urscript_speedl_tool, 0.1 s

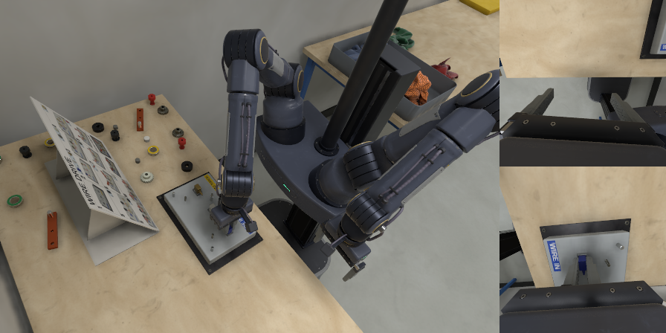R 67 879 488, 0 100 0, -79 0 -61, 13. L 336 797 378, 0 100 0, -53 0 85, 110. Base. Camera 1791, 11 77 63, 99 -15 0

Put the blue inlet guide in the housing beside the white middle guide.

speedl(in_tool([0.000, 0.000, 0.000, 0.00, 0.00, 0.00]), a=5) # right
rq_move(190) # right
speedl(in_tool([0.000, 0.000, 0.000, 0.00, 0.00, 0.00]), a=5) # left
rq_move(0) # left
set_base([0.000, 0.000, 0.00])
